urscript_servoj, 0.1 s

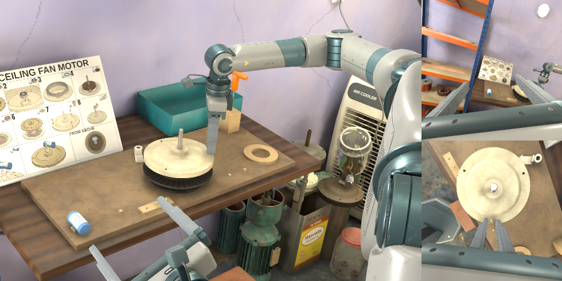R joints 66 66 -75 103 -101 85 15, 553 -444 125, 0 0 -100, 36 -93 0, 22. L joints -6 20 16 144 -114 58 4, 502 201 307, 77 -63 -8, -55 -72 43, 128. Torso joints 759. Base. Camera 190 914 920, 23 -85 -48, -95 -31 10
servoj([1.1546, 1.1444, -1.3118, 1.7932, -1.7603, 1.4884, 0.2620]) # right
rq_move(211) # right
servoj([-0.1090, 0.3516, 0.2752, 2.5140, -1.9850, 1.0162, 0.0676]) # left
rq_move(0) # left
set_torso([0.759])
set_base([0.000, 0.000, 0.0000])

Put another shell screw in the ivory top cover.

servoj([1.2097, 1.1086, -1.2903, 1.8191, -1.7393, 1.5642, 0.3072]) # right
servoj([-0.1086, 0.3518, 0.2752, 2.5131, -1.9846, 1.0161, 0.0673]) # left
